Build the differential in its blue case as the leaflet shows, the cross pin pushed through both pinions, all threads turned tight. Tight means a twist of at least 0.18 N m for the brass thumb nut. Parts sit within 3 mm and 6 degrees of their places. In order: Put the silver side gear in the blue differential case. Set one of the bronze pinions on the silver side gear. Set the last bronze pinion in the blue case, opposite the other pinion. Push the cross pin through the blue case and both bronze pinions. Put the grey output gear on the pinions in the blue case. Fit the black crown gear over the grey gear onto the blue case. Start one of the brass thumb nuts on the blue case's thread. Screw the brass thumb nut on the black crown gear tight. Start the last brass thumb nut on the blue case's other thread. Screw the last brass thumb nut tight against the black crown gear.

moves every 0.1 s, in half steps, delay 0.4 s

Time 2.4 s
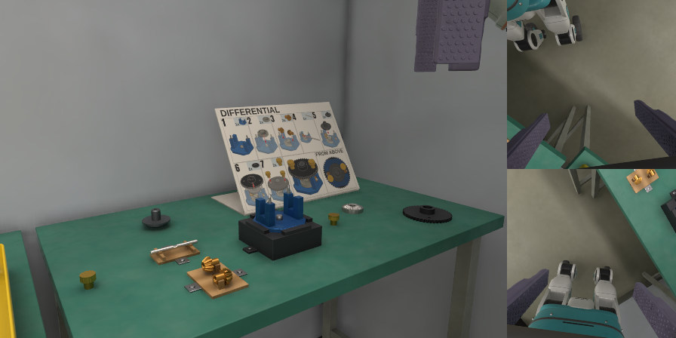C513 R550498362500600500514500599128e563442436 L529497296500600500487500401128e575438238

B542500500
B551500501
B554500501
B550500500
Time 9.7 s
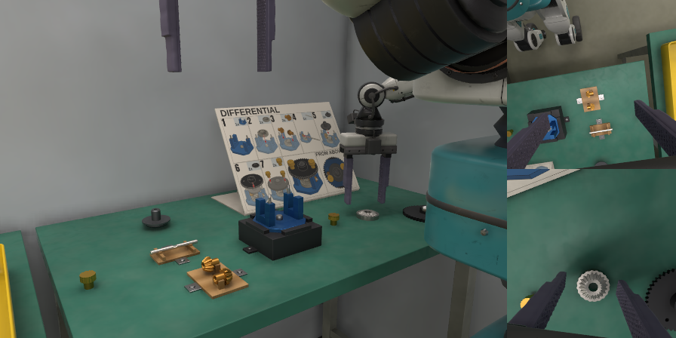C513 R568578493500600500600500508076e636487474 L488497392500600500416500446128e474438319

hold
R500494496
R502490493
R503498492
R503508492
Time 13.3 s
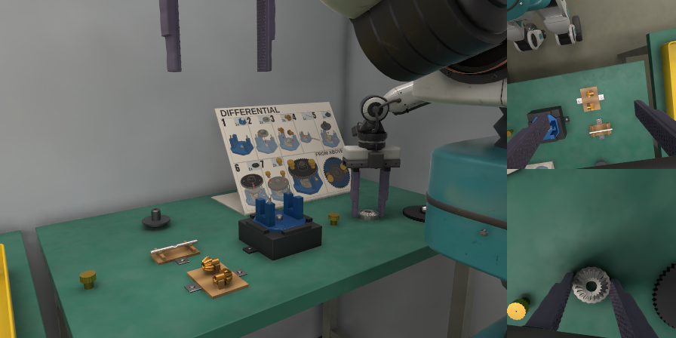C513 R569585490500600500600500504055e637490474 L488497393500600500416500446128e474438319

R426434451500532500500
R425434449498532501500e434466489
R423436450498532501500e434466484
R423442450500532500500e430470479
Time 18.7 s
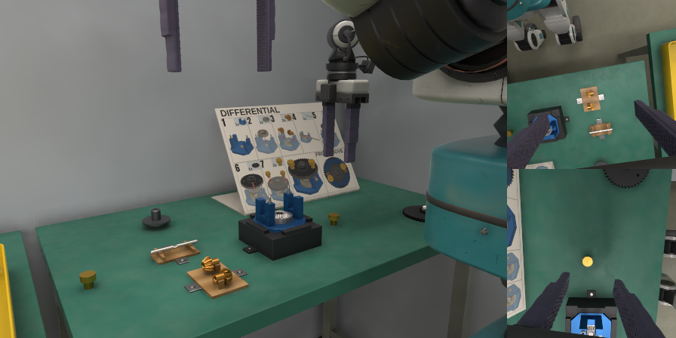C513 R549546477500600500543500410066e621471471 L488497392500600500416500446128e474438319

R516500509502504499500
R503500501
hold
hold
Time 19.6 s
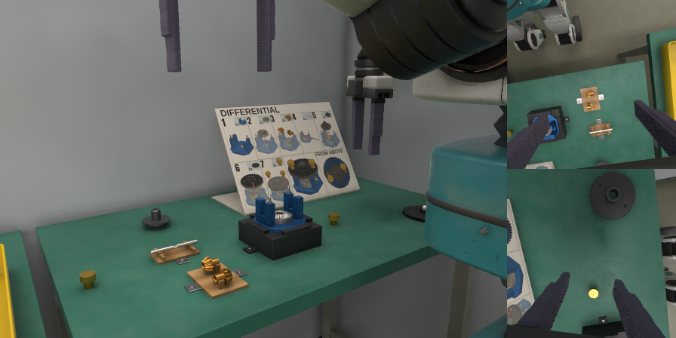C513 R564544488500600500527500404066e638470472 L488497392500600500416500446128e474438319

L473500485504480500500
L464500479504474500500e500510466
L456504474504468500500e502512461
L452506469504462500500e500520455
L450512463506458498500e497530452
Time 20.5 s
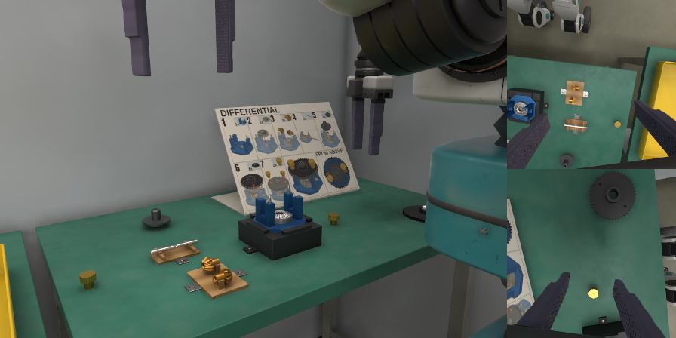C513 R565544488500600500527500404066e638470472 L476498385499600505438503422128e473442309

L468548465503450486500e491564460
L477556474503452484500e489572470
L488562485500454483500e487574482
L499566498497456482500e485574493
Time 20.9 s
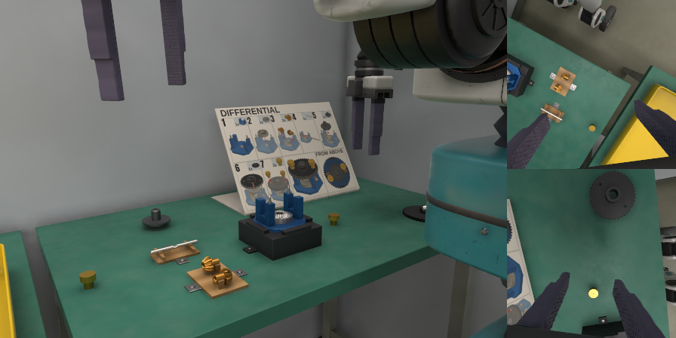C513 R564544488500600500527500404066e638470472 L466504376503599510472510404128e472452297

L508568510497462482500e482576504
L519568521496466482500e479574519
L527564531494470483500e477576530
L535560540492476486500e476576543
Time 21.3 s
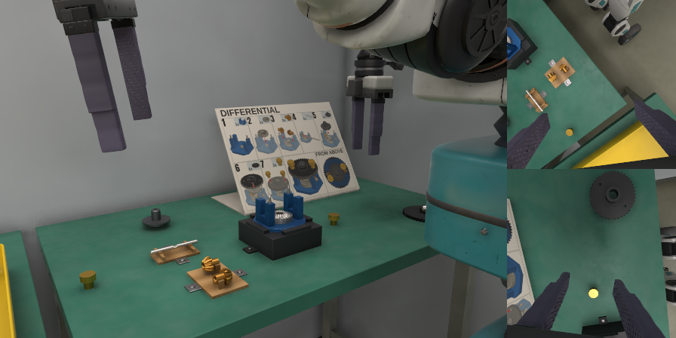C513 R564544488500600500527500404066e638470472 L462517371512598515510514401128e470469291

L540552549490480491500e477560552
L544542554490484495500e478540560
L546536553489486498500e480532565
L545530551490488502500e483528568
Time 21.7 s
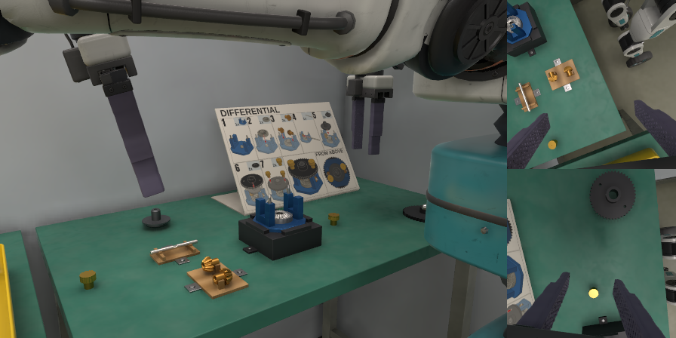C513 R564544488500600500527500404066e638469472 L466531376521597515535507407128e465485294

L542524550491490505500e486516570
L539518547492494507500e488504571
L533512541492494512500e490498564
L529510536492494514500e492492559
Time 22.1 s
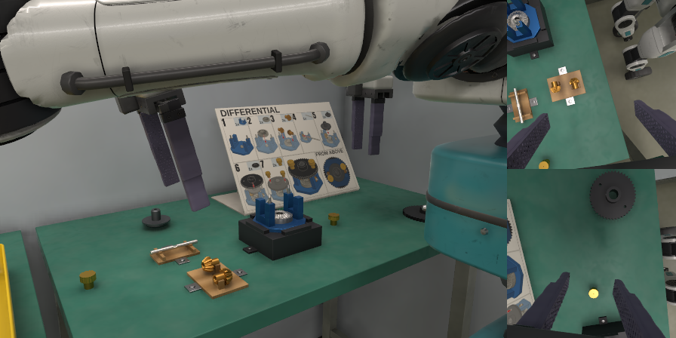C513 R564544488500600501527500404066e638470472 L476541388523597510546498411128e460496308

L525506531494496513500e495488555
L519504527497496514500e498484550
L515502522497496514500e498484541
L511500517498496511500e500486534
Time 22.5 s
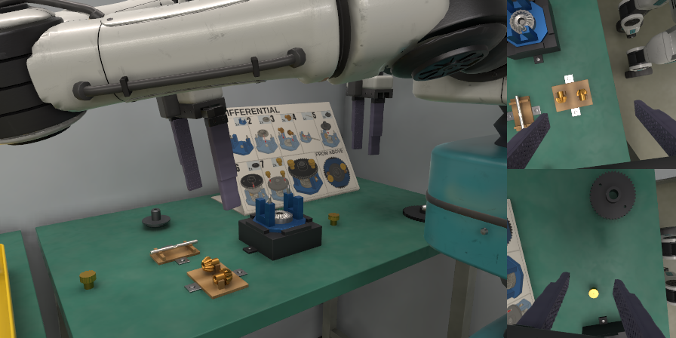C513 R564544488500600501527500404066e638469472 L483544398515599504551495414128e457498323

L509500514499498509500e501488525
L505500509500498506500e502492516
L502500506500500504500e500490511
Le499494503
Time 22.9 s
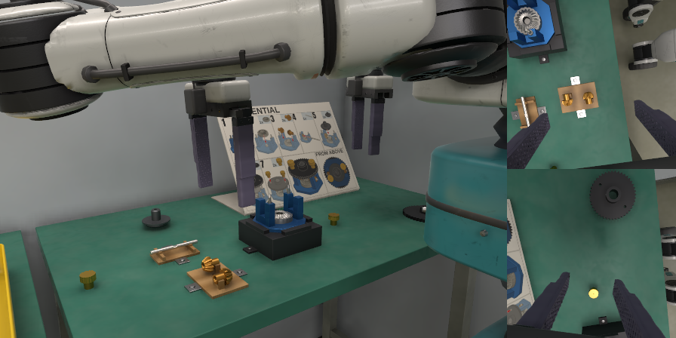C513 R564544488500600501527500404066e638470472 L488545404504600500555498416128e456494336

hold
L500498500
hold
L500500500500500500460
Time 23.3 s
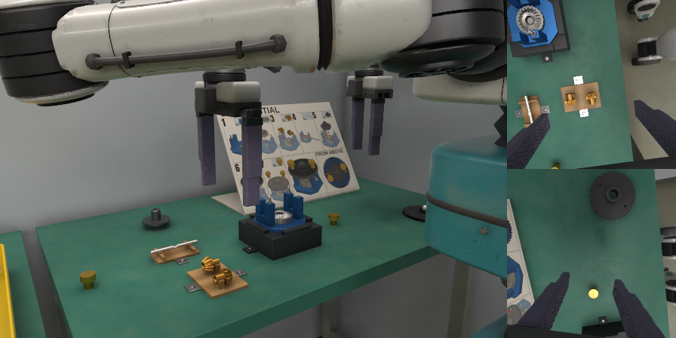C513 R565544488500600500527500404066e638470472 L488545405500600500555500417128e456492339

L500514500500500500460
L500534500500498500460
L500560500
L500580500500500500460
L500590500500500500460
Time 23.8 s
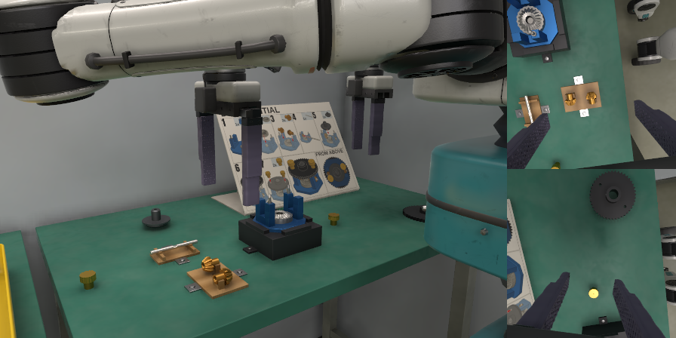C513 R564544488500600500527500404066e638470472 L488545405500600500555500417128e456492339

L500588500502500499471
L500574500
L500554500
L501530502
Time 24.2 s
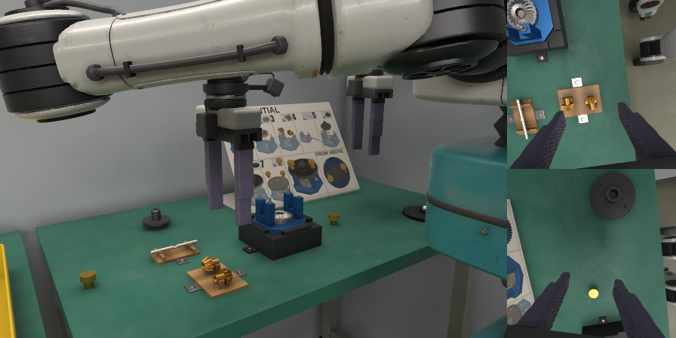C513 R564544488500600500527500404066e638470472 L488557405500600499556500417071e457497338

hold
L500502500
hold
hold
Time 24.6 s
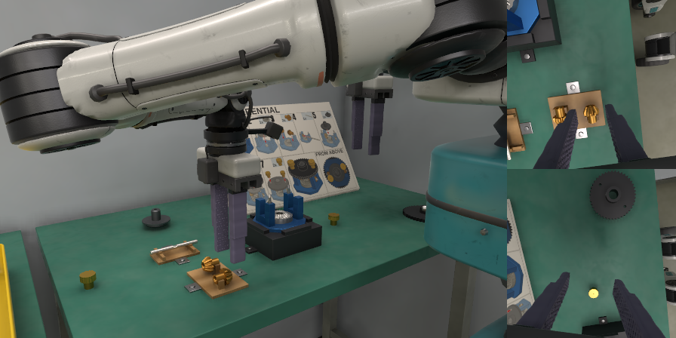C513 R564544488500600500527500404066e638470472 L488573405500600500556500417042e458503337

L500506500
L498516501
L498526501
L498532501
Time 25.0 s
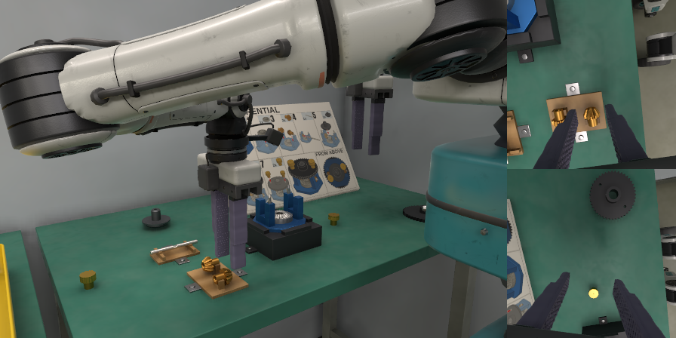C513 R564544488500600500527500404066e638470472 L488575406500600500556500417042e458504337

L498530501
L498520501
L500510500
L500504500
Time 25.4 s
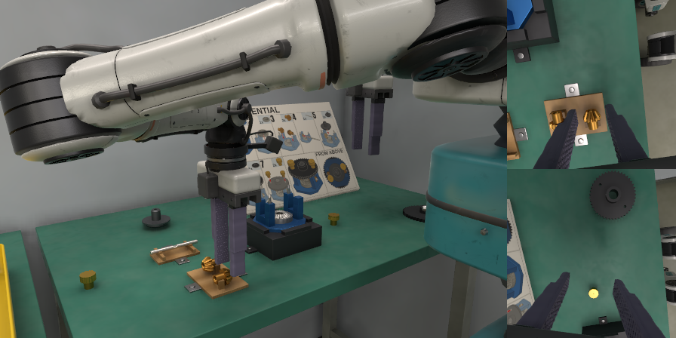C513 R564544488500600500527500404066e638470472 L488579406500600500556500417042e458505337

hold
L500500500500500500460
L500500500500500500460
L500500500500500500460
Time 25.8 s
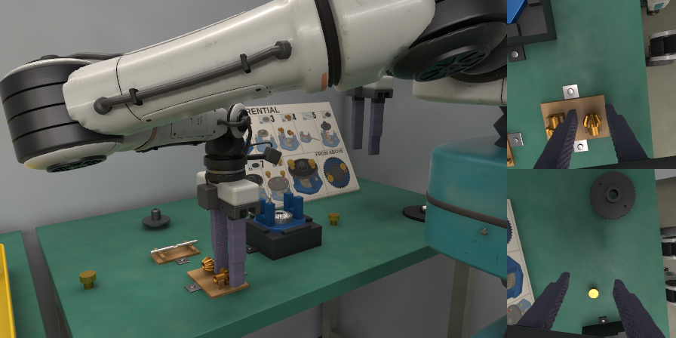C513 R564544488500600500527500404066e638470472 L488583406500600500556500417042e459507337

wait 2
L500500500500500500490
L500500500500500500490
L500500500500500500490
hold
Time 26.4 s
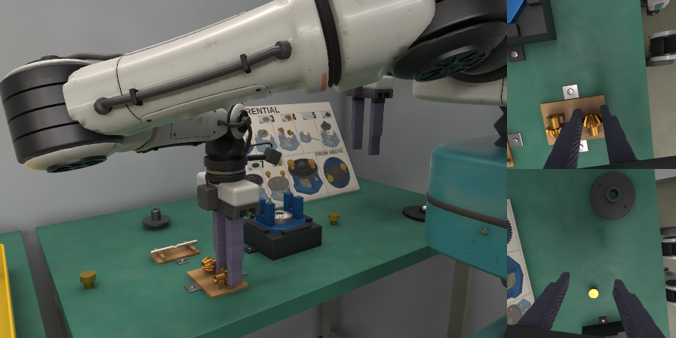C513 R564544488500600500527500404066e638470472 L488583406500600500556500417028e459507337

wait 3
L500480500
L501458502
L506438511
L510426522
L521424543
L532428561
L536432572
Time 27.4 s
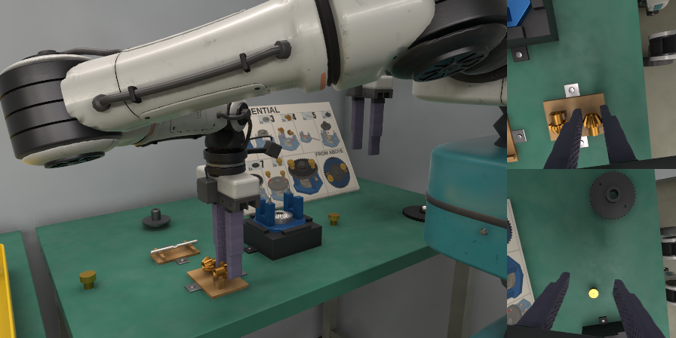C513 R564544488500600500527500404066e638470472 L488579406500600500556500417028e458505336

L538436578
L541444581
L543456584
L544474588
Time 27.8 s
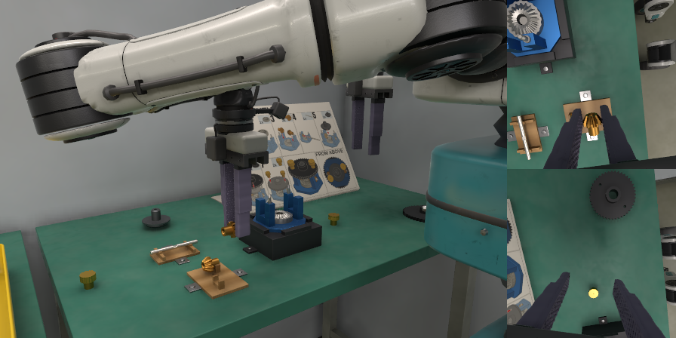C513 R564544488500600500527500404066e638470472 L492563415500600500556500417028e459501347

L541490585
L532500569
L523504549
L512504525
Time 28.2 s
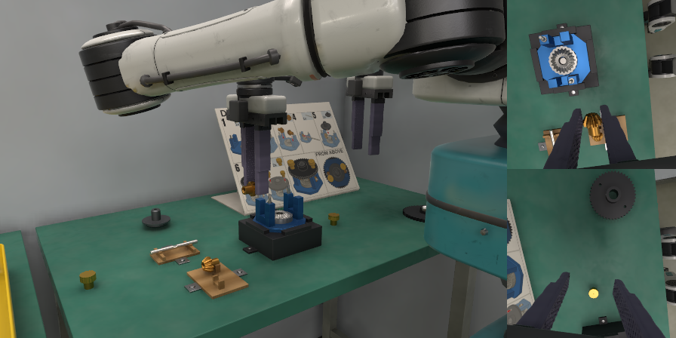C513 R564544488500600501527500404066e638470472 L500550432500600500556499417028e466497367

hold
hold
hold
L501514502
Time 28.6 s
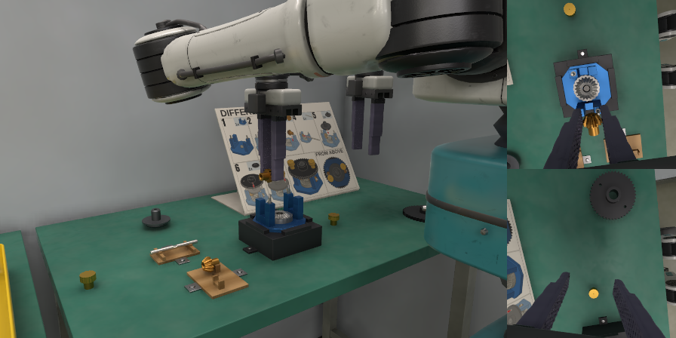C513 R564544488500600500527500404066e638470472 L508549447500600500556499417028e475495381

L501530502
L501542502
L498544501502500499500
L500542500
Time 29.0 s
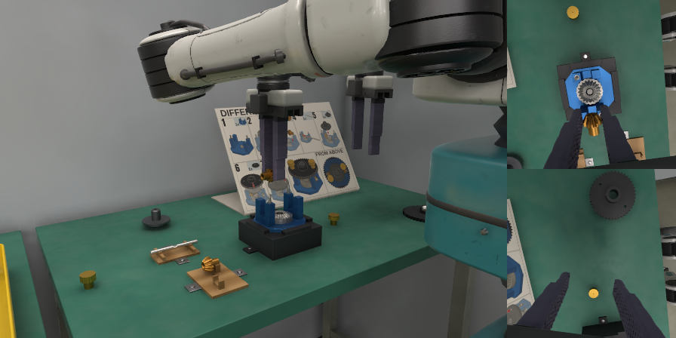C513 R564544488500600500527500404066e638470472 L508550448500600500556500417028e475495382

L500538500
L501534502
L500530500
L500524500
